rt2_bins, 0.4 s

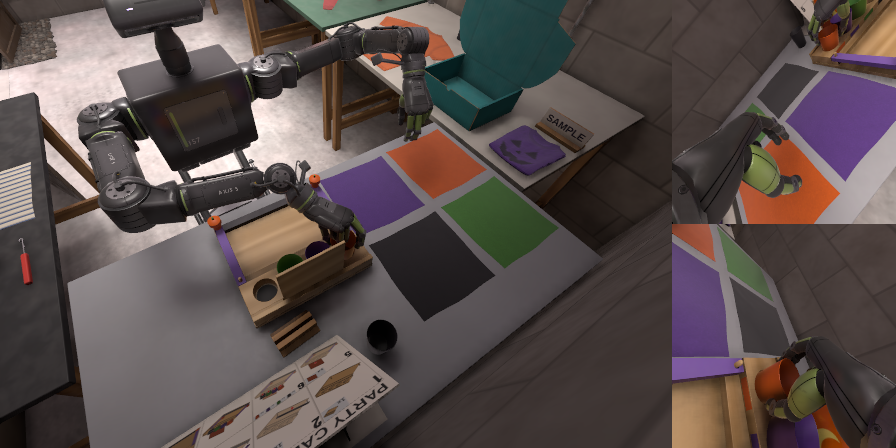R 577 151 79, 37 0 -93, 65 71 26, 54, tips 16 12 124, 24 80 125, 7 82 125, -10 43 56, -22 42 51. L 385 497 144, 0 0 -100, -93 36 0, 56, tips 15 -11 125, 24 -82 125, 6 -82 125, -10 -41 66, -21 -39 60. Base. Camera 882 -80 725, -46 31 -83, 54 84 1

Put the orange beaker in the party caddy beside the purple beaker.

0 127 127 125 128 128 128 150 127 128 128 128 128 128 128 128 128 128 128 128 128 128 128 128 128 128 128 128 128 106 128 128 128 128 128 128 128 128 128 128 128 128 128 128 128 128 128 128
